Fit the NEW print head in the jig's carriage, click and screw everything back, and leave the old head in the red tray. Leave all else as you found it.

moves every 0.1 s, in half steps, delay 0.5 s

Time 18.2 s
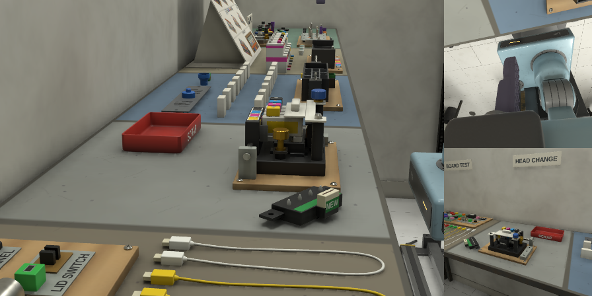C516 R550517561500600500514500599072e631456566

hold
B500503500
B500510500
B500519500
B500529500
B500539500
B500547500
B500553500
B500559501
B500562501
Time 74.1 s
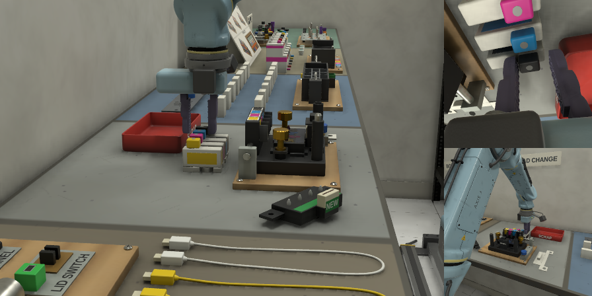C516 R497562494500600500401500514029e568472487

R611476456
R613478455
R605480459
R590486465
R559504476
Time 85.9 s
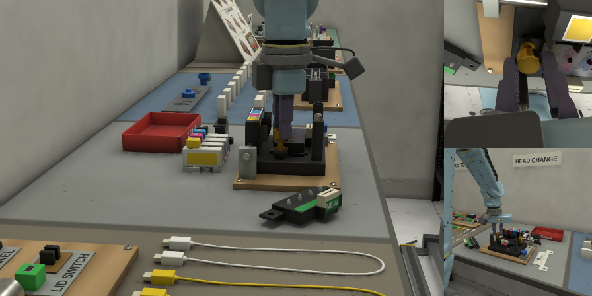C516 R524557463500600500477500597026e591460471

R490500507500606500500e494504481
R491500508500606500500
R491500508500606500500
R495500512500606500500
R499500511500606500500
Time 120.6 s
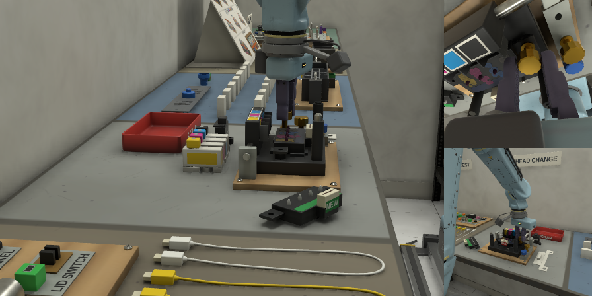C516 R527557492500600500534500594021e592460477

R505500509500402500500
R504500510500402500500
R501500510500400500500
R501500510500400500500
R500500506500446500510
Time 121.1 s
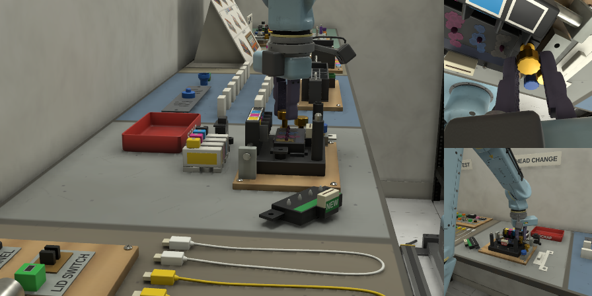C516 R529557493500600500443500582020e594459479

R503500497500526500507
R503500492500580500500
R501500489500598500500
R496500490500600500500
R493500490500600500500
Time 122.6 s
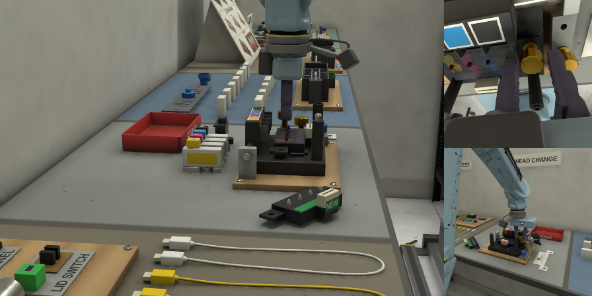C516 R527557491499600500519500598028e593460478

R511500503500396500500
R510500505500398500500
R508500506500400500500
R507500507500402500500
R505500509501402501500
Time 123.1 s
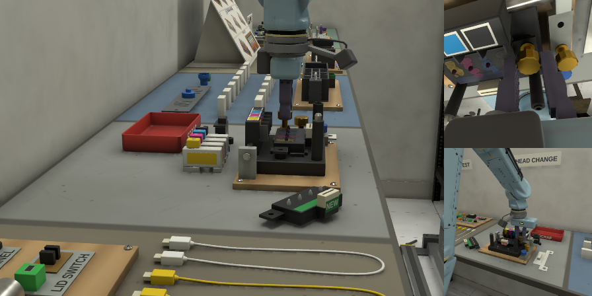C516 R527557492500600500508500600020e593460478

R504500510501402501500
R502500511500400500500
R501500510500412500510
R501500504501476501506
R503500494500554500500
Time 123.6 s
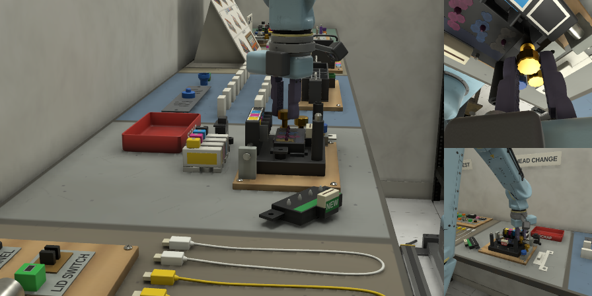C516 R529557493500600499424500564020e595459480

R503500489500592500500
R499500490500598500500
R495500491500598500500
R492500491500598500500
R492500491500598500500
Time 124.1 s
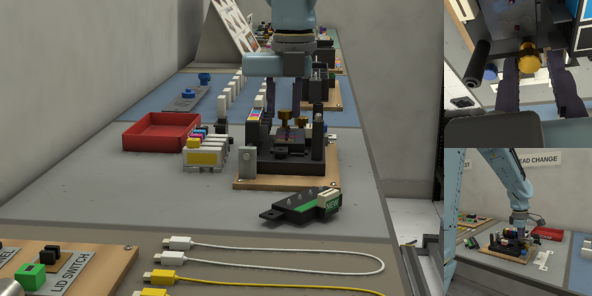C516 R530557495500600500401500516027e596459482

R489500494500600500500
R488502495500602500500
R489500499500602500500
R491500502500602500500
R493500504499584499486
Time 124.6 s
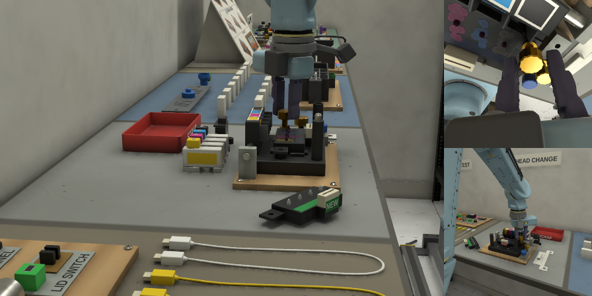C516 R529557492500600500453500588027e595459479

R500500503499508499500
R507500502500434500500
R510500502500402500500
R510500502500396500500
R508500503500398500500
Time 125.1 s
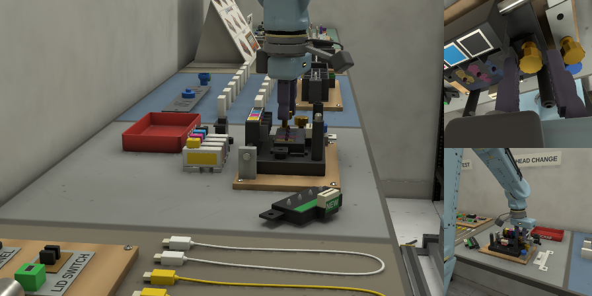C516 R526557492500600500543500590027e593460477

R507500505500402500490
R505500506500400500500
R504500507500400500500
R504500507500400500500
R502500509500402500500
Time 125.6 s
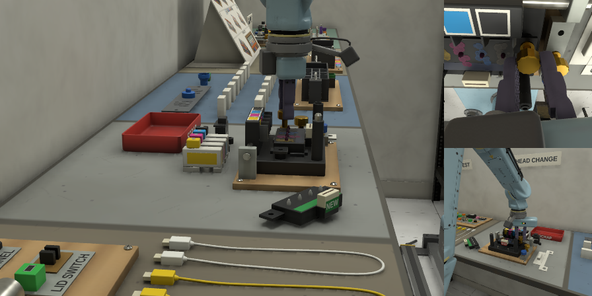C516 R528557492500600500480500598020e594460479

R500500508500404500500
R498500507500422500500
R498500504500458500500
hold
hold
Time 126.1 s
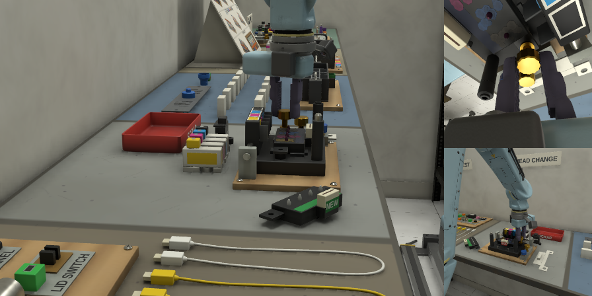C516 R530557494500600500409500542020e595459481

R502500496500542500510
R505500490500582500507
R503500489500596500500
R498500489500598500500
R493500490500600500500
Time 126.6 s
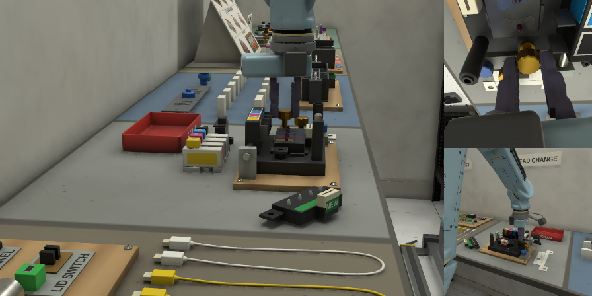C516 R530557495500600500400500498020e595459482

R492500491500598500500
R492500494500598500500
R490500495500598500500e489502485
R489500497500602500500
R489500497500602500500
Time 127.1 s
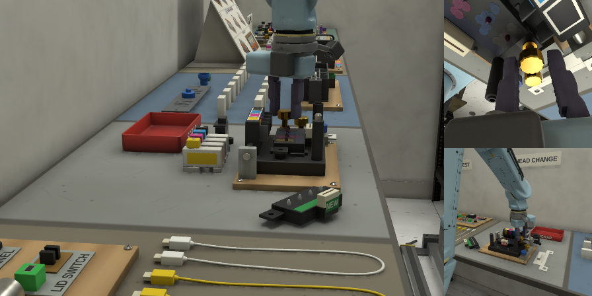C516 R530557493500600500426500568027e596459480

R490500504500604500500
R494500505500572500485
R501500504500490500500
R508500500500424500500
R508500500500400500500
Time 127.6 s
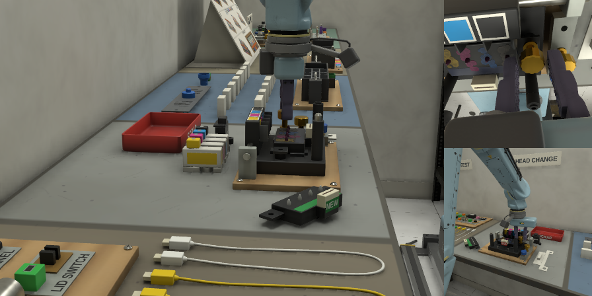C516 R527557491500600500521500598027e593460477

R510500502500398500500
R508500503500398500500
R508500506500400500490
R507500507500402500500
R505500509500402500500
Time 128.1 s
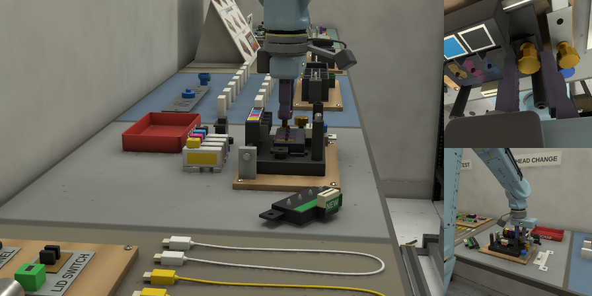C516 R527557492500600500515500599020e593460477

R504500507500402500500
R502500509500402500500
R501500510500400500500
R500500506500446500510
R503500497500524500507
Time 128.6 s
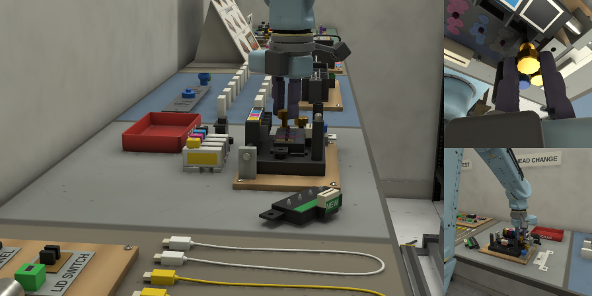C516 R529557493500600500428500570020e595459479

R505500490500580500500
R501500489500598500500
R496500490500598500500
R493502490500598500500
R492500491500600500500
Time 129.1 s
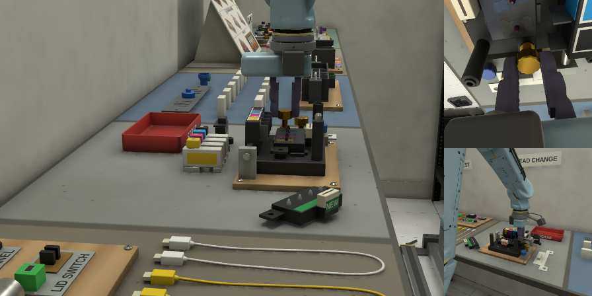C516 R530557495500600500401500517028e596459481

R489500494500600500500
R489500497500600500500
R489500497501602499500
R490500501500602500500
R490500504500600500485
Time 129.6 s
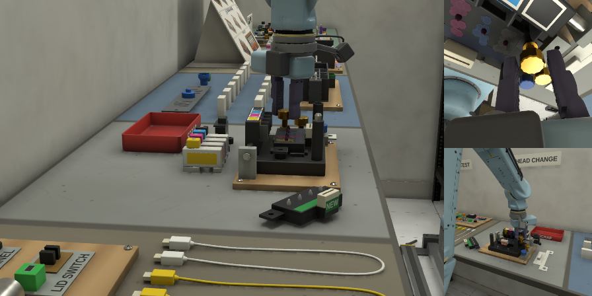C516 R529557492500600499446500584027e595459479

R497500506500542500500
R504500502500458500500
R510500499499410499500
R511500501499398499500
R510500502500398500500
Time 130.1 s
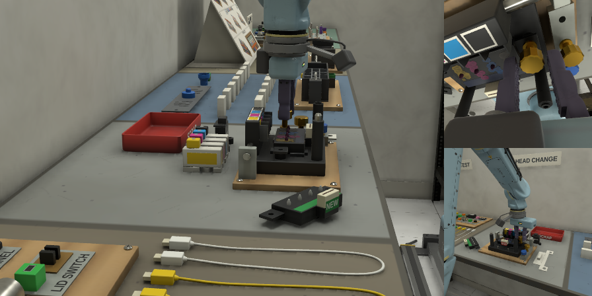C516 R526557492499600500537500593027e593460477

R510500505500400500500
R508500506500402500500
R507500507500400500500
R505500509500400500500
R502500509500402500500
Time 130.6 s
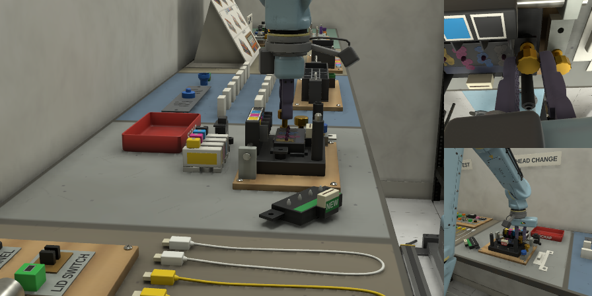C516 R528557492500600500487500599020e594460478

R501500510500402500500
R500500508500412500510
R501500501500476500507
R503500494500552500500
R502500490500590500500
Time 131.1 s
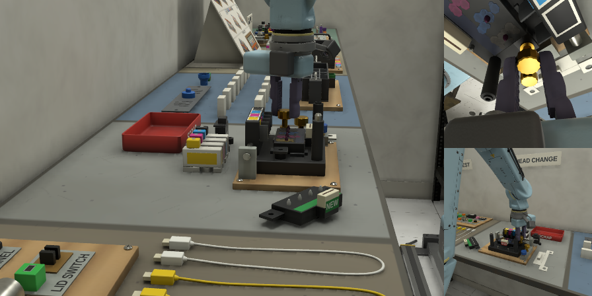C516 R529557494500600500413500549020e595459480

R499500490500598500500
R496500490500598500500
R493500490500600500500
R490502492500598500500
R489502494500600500500
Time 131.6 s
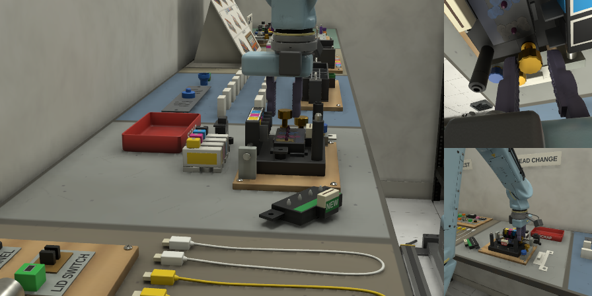C516 R530557494500600500406500533027e596459481

R489500497500600500500
R490500498500602500500
R490500504500602500500
R491500505500584500485
R500500503500510500500
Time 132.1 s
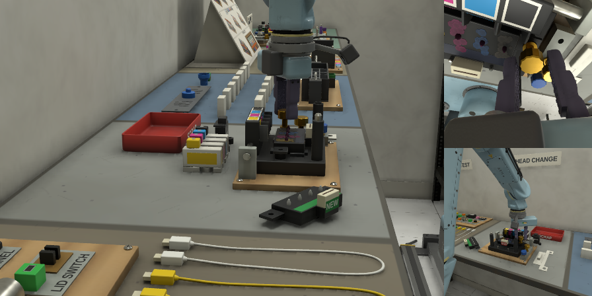C516 R528557492500600500470500595027e595459479

R508498500500434500500
R510498499500402500500
R510498502500396500500
R508498503500396500500
R508498506500400500500
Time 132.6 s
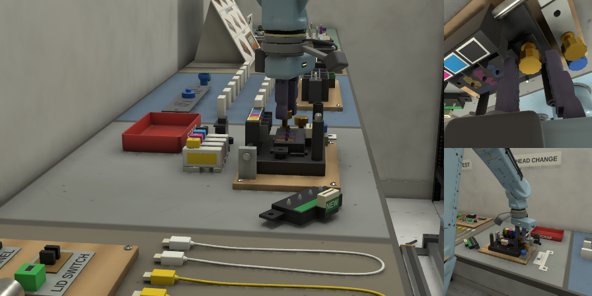C516 R526557492500600500544500590021e593460478

R508498506500402500500
R507498507500404500500
R504498507501400501500
R502498509501402501500
R501498510500402500500
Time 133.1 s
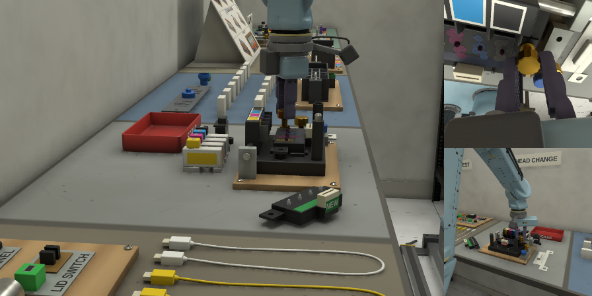C516 R528557492500600500462500592020e594459479

R500500508500420500500
R500500503500460500500
R500500500500490500500
hold
hold
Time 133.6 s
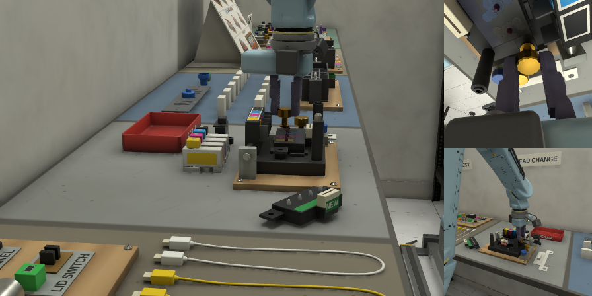C516 R530556494500600500403500526020e596459481

R500484500
R500468500500502500500
R500462503500514500500
R498468507500530500500
R498492513500560500500
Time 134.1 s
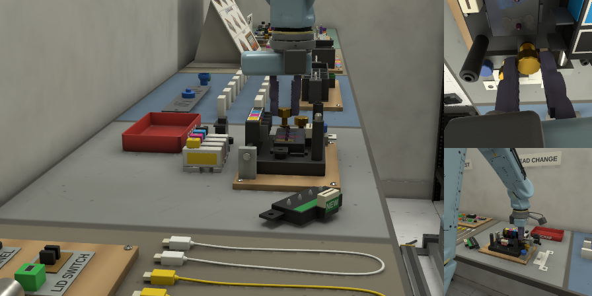C516 R529556495500600500400500498020e596459482

R495516518500588500500
R495528521500598500500
R496530520500600500500
R496528517500594500500
R496524514501582499500
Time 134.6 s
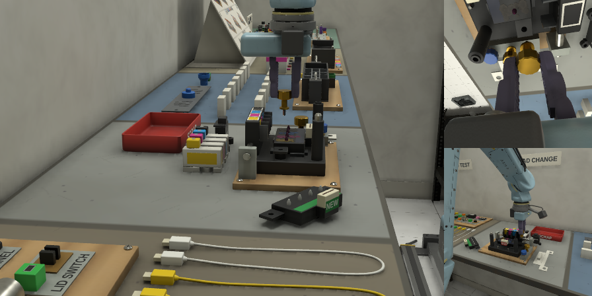C516 R529549496500600500401500516020e599458481

R500514508501548499500
R500504503500516500500
hold
hold
R500502500
